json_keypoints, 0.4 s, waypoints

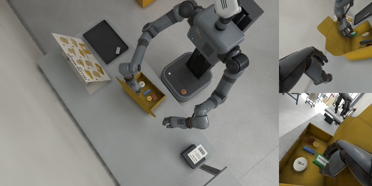R 603 -57 87, -1 -1 -100, 13 99 -1, 33, tips 17 20 124, 26 69 125, 6 69 124, -14 42 56. L 577 271 194, 35 -9 -93, -68 66 -32, 40, tips 17 -19 123, 26 -75 125, 6 -75 125, -13 -40 67. Base. Camera 792 247 1511, -13 -18 -97, -81 58 0
{"right": {"points": [604.2, -56.0, 206.6, 599.9, -82.9, 86.8, 606.6, -30.7, 86.4], "thumb": [16.5, 19.9, 123.6], "index": [25.5, 69.0, 124.9], "middle": [5.6, 69.2, 124.4], "ring": [-13.5, 42.4, 56.4]}, "left": {"points": [534.8, 281.8, 305.5, 556.4, 291.1, 184.1, 597.1, 251.3, 203.1], "thumb": [17.0, -18.6, 123.5], "index": [26.1, -75.4, 124.6], "middle": [5.6, -75.0, 124.7], "ring": [-13.1, -39.7, 66.7]}, "base": [0.0, 0.0, 0.000]}

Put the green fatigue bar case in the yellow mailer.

{"right": {"points": [603.0, -59.5, 142.3, 600.4, -78.2, 22.3, 605.2, -40.4, 22.4], "thumb": [18.6, 39.2, 119.5], "index": [24.6, 58.7, 122.5], "middle": [5.6, 59.8, 121.4], "ring": [-13.4, 42.5, 56.4]}, "left": {"points": [534.3, 280.3, 306.2, 555.9, 289.8, 184.7, 596.9, 249.7, 203.9], "thumb": [17.0, -18.1, 123.6], "index": [26.0, -75.4, 124.6], "middle": [5.6, -75.2, 123.9], "ring": [-13.2, -39.7, 66.8]}}
